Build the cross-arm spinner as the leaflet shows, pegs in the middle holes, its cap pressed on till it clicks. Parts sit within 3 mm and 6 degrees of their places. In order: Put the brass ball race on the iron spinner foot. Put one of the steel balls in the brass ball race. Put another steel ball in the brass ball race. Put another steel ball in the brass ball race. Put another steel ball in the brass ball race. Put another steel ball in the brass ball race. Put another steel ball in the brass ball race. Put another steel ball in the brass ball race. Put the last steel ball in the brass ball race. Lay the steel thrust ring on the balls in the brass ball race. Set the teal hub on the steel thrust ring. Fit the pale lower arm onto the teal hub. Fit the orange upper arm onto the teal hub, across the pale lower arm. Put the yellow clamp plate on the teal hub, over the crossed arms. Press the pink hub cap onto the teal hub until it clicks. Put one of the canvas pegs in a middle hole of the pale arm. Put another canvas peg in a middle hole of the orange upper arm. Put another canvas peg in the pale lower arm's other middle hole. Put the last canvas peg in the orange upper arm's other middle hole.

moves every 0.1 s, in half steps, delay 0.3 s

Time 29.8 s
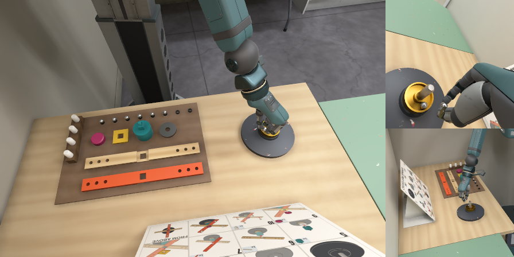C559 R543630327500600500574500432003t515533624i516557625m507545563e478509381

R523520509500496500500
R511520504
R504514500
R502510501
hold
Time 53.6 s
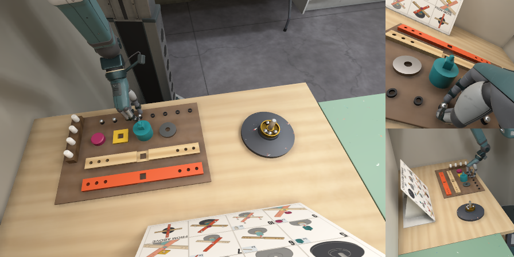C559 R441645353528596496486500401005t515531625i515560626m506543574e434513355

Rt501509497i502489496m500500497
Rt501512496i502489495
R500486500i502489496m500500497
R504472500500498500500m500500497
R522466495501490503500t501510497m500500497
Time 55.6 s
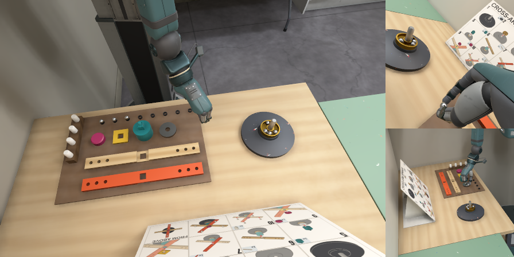C559 R501630338508600505552500414003t515533624i516557626m506545563e464493376

R609500474495480504500
R603510476496484502500
R584520481497488501500
R560520485498492499500
R530514492
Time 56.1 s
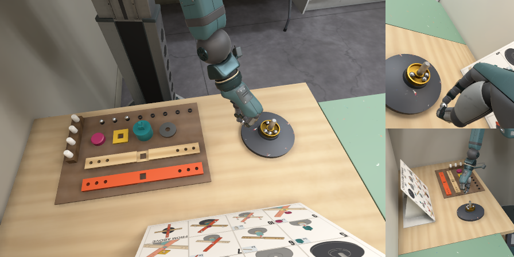C559 R530627330501600501570501428003t515533624i516557626m506545563e473499381

hold
hold
R499500502
hold
hold
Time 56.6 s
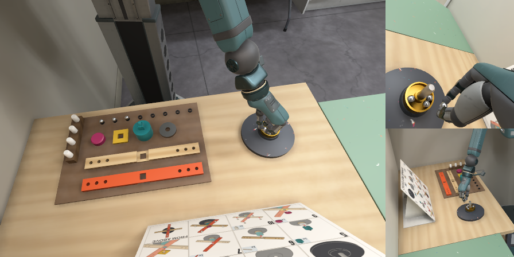C559 R543630327500600500574500433003t515533624i516557626m506545563e478510381

R510506506500498500500
R523514512500496500500
R525520513500496500500
R518520509498496499500
R510520503
R503516502
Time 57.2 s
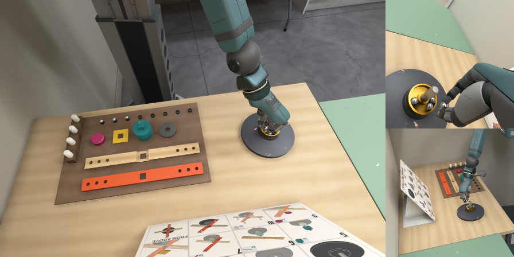C559 R545632328500600500575500434003t515533624i516557626m506545563e479512382

hold
hold
hold
hold
hold
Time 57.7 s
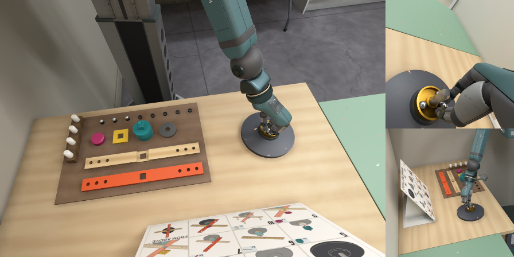C559 R548636330500600500576500435003t515533624i516557626m506545563e480516382

R500500500
hold
Rt501507498i501494498
Rt500502500i500498500
Rt500498500i500502500
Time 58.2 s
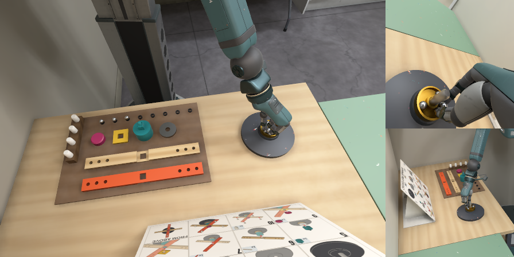C559 R548636330500600500576499435003t515533624i516557626m506545563e480516382

Rt500496500i500503500
Rt500495499i499507499m500500501
Ri499507499m500499505
Rt500499500i499505500m500499504
Rt500501500i500502500m500499507
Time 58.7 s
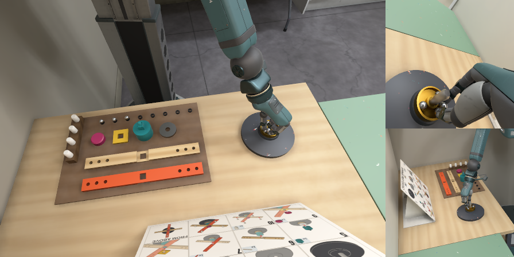C559 R548636330500600500576499435006t515530625i516558626m506545563e480516382

R497496501m500500504
R492484502i500499500m500501504
R479474504500502500500t500498500i500502500m500501503
R456480506502504501500m500500502
R433492511502506501500m500500502
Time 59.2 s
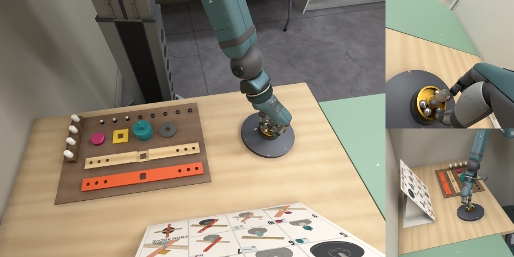C559 R548636330500600500576499435011t515528624i516565625m506543570e480516382

R411498516500508500500m500500502
R396498522500510500500
R387498521500512500500
R387498521502514501500
R388498519502514501500
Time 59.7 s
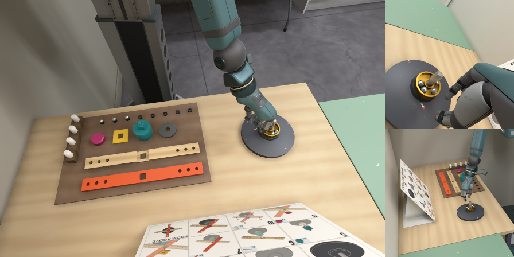C559 R535632332500600500573499432014t515527624i516567625m507544573e476505381

R388498519502514501500
R385498520501514503500
R386498518500516500500
R386500518500518500500
R388500519502520501500
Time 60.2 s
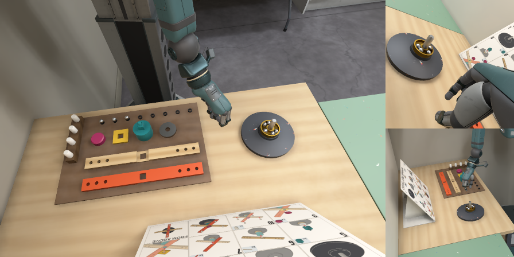C559 R506632338501600500564499423014t515527624i516567625m507544574e467495377

R385498520502520501500
R385498520499522502500
R384498519499524502500
R384500519502526501500
R385500520502526501500
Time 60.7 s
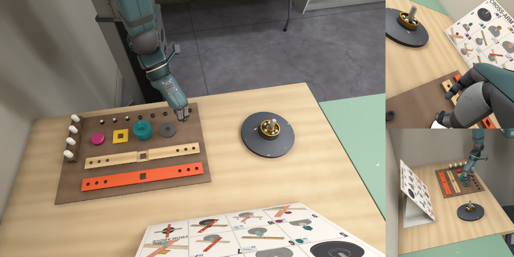C559 R477631343501600500551500414014t515527624i516567625m507544574e456491371

R385506520499528502500
R389516517499528502500
R399524516502528501500
R419526514502524501500
R442522512499516502500
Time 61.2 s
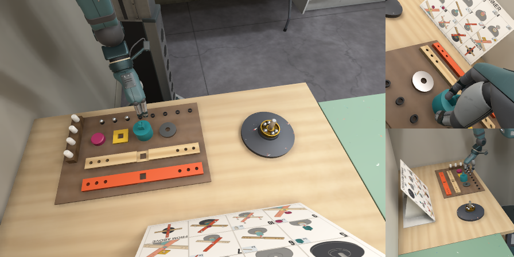C559 R448631349501600500529499404014t515527624i516567625m507544574e439491363

R467512504499508502500
hold
hold
hold
R503522502
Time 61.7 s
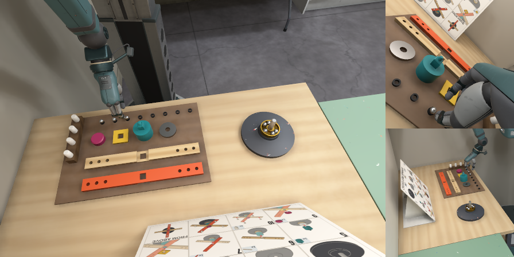C559 R430636352500600500512500401014t515527624i516567625m507544574e426499357

R508544502500498500500
R508548502
R504534500
R500518500
hold
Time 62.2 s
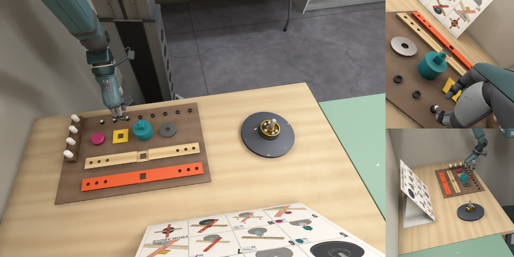C559 R431641352500600500513500401014t515527624i516567625m507544574e426503356

hold
Rt500504500i500495500
hold
Ri500495500
Rt500503500i500495500
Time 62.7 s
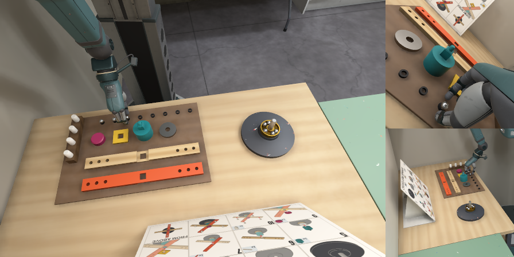C559 R431646352500600500513500401014t515527624i516567625m507544574e427508355

Rt500503500i500495500
Rt500503500i501495500
Rt500503500i501494500
Rt500499500i500498499
Rt500503499i500495498m500500499
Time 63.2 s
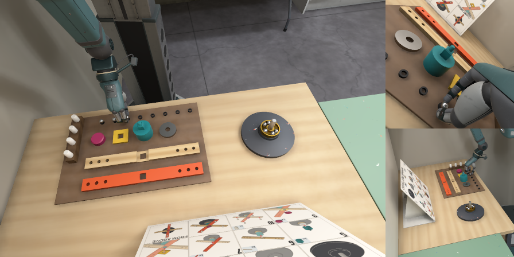C559 R431646352500600500513500401005t515532624i516560626m507544574e427508355

Rt500508498i501491497m500500497
R499498502t501511497i502490497
R500486500m500500497
R503472499500498500500t501511497i502489496m500500497
R515458498500494500500m500500497
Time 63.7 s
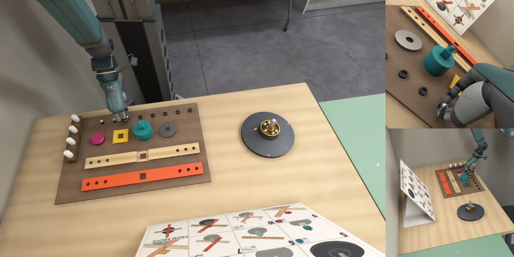C559 R431645352500600500513500401003t515533624i516557625m507544572e427508355

R532452494500490500500m500500497
R559464487500482500500i501490497m500500497
R582482479500476500500
R601492476500474500500m500500497
R609492477501472498500
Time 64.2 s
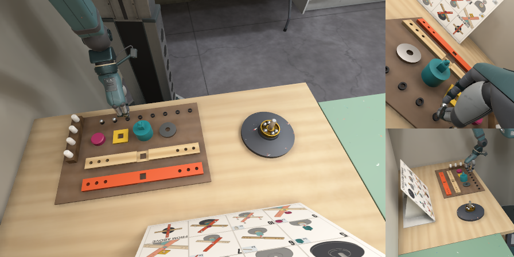C559 R435637351500600500518500402003t515533624i516557625m507544568e429500357

R614490477500472500500
R615492476500474500500t502510497m500501498
R615492476501476498500
R615492476501478498500
R614492477499480497500
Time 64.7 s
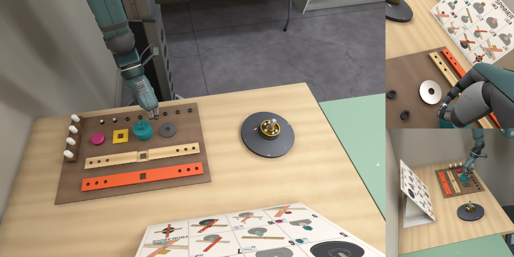C559 R462634345499600500542500409003t515533624i516557626m507544565e446494365

R614492477498480499500
R614492477500482500500
R615490476500484500500
R614490477501484498500
R614492477498486499500
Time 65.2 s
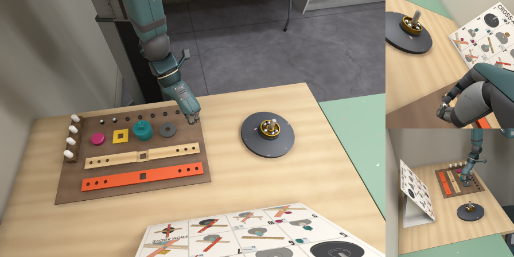C559 R491632338500600500558500419003t516533624i516557626m507545563e460493372

R614492477499486497500
R612492476498488499500
R609496477500488500500
R604498478500490500500
R585500483499492497500
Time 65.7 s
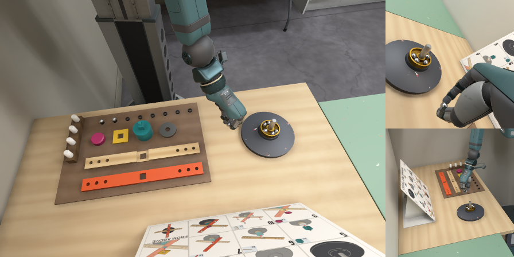C559 R520630332500600500569500427003t516533624i516557626m507545563e470498378

R563500489
R535500493499498497500
hold
hold
R499500502
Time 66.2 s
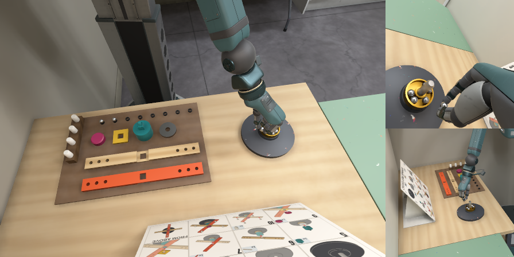C559 R542630327500600500573500432003t516533624i516557626m507545563e477508381

hold
hold
R513506505500496500500
R527512509500494500500
R532518510
R527520509500496500500
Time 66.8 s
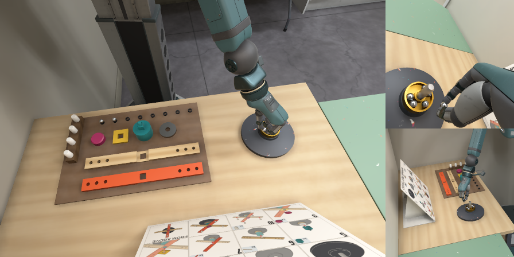C559 R543630327500600500574500432003t516533624i516557626m507545563e478509381

R515520507
R505516503
hold
R500502500
hold
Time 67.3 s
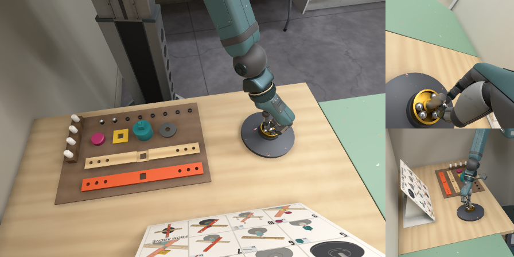C559 R549635329500600500576500435003t516533624i516557626m507545563e480516383

hold
Rt500505498i501495498
Rt501500500i500499500
Rt500498500i500502500
Rt500496500i499504500
